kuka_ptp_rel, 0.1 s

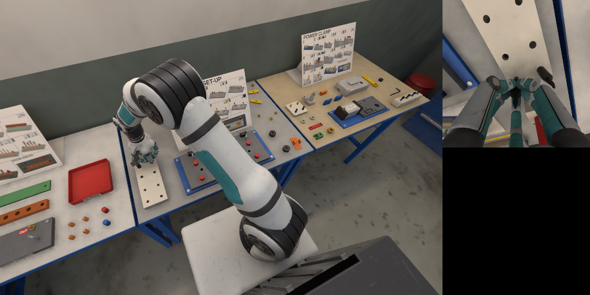R joints -29 43 94 0 43 15, 565 276 67, 0 0 -100, 97 23 0, 13, tips 0 -15 146, 13 -4 147, 8 11 147, -9 12 147, -14 -5 147. Torso joints 740. Base. Head -23 55. Camera 9 161 825, 52 -23 -82, -40 -92 0

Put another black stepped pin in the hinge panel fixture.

PTP_REL {A1 0.40, A2 -2.35, A3 1.76, A4 0.03, A5 0.49, A6 -1.41}
GRIP(0.6)
SET_thumb({thumb_x 0.0, thumb_y 1.3, thumb_z 0.2})
